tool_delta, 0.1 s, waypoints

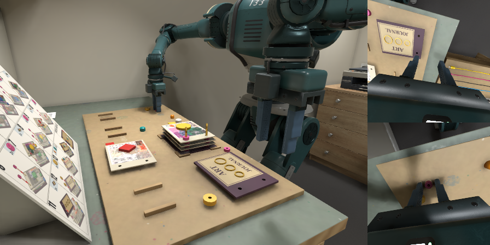R -123 272 993, -1 100 1, 45 1 -89, 30. L 156 154 358, 0 100 0, 44 0 -90, 48. Base. Camera 1097, 0 32 95, 100 1 0

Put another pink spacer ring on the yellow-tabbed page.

R500500500500500501483 L499501500499500501500 B499500500
